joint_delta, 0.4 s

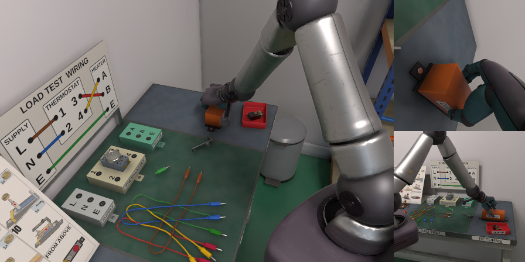R joints 7 43 -4 104 -18 -17 -32, 638 -101 42, 31 -48 -82, 85 52 1, 48, tips 11 12 124, 23 75 125, 5 76 125, -10 43 56, -22 42 51. Torso joints 640. Camera -27 422 696, 62 -40 -67, -57 -82 -4

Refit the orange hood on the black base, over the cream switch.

R495515495496505492498485t507554479i497473491m500474489r500500500l501499501
